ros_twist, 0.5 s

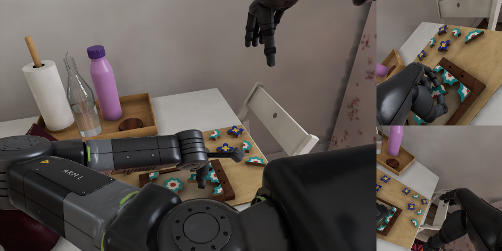R 437 22 409, 0 0 -100, 100 0 0, 96, tips 15 -12 123, 21 106 124, 4 106 125, -13 107 122, -28 104 102. L 435 155 55, 0 0 -100, -96 27 0, 9, tips 18 -30 107, 18 -62 108, 7 -45 63, -11 -42 56, -22 -42 51. Base. Camera -105 247 621, 82 -9 -57, -15 -99 -6

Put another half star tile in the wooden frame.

right_twist: {linear: {x: 0.000, y: 0.000, z: 0.000}, angular: {x: 0.00, y: 0.00, z: 0.00}}
right_gripper: {position: 0.096}
right_thumb: {thumb_x: 0.000, thumb_y: 0.000, thumb_z: 0.000}
right_index: {index_x: 0.000, index_y: 0.000, index_z: 0.000}
right_middle: {middle_x: 0.000, middle_y: 0.000, middle_z: 0.000}
right_ring: {ring_x: 0.000, ring_y: 0.000, ring_z: 0.000}
right_little: {little_x: 0.000, little_y: 0.000, little_z: 0.000}
left_twist: {linear: {x: -0.051, y: 0.007, z: -0.019}, angular: {x: 0.01, y: 0.00, z: 0.57}}
left_gripper: {position: 0.000}
left_thumb: {thumb_x: 0.000, thumb_y: 0.000, thumb_z: 0.000}
left_index: {index_x: 0.000, index_y: 0.000, index_z: 0.000}
left_middle: {middle_x: 0.000, middle_y: 0.000, middle_z: 0.000}
left_ring: {ring_x: 0.000, ring_y: 0.000, ring_z: 0.000}
left_little: {little_x: 0.000, little_y: 0.000, little_z: 0.000}
cmd_vel: {linear: {x: 0.000, y: 0.000}, angular: {z: 0.000}}
